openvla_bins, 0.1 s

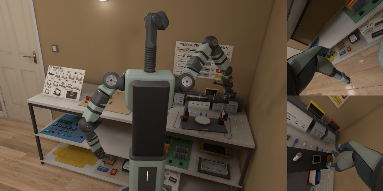R 615 17 1516, -4 91 41, 71 -26 66, 30, tips 13 18 104, 20 60 105, 5 61 105, -9 34 55. L -299 505 1543, -2 91 41, 3 41 -91, 81, tips 13 10 103, 18 -89 104, 3 -90 105, -11 -90 102. Base. Camera 1620, 3 -92 -40

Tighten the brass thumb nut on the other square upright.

128 128 128 130 88 110 95 128 128 128 128 128 128 128 128 128 128 128 128 128 128 128 128 128 128 255 128 128 128 128 128 128 128 128 128 128 128 128 128 128 128
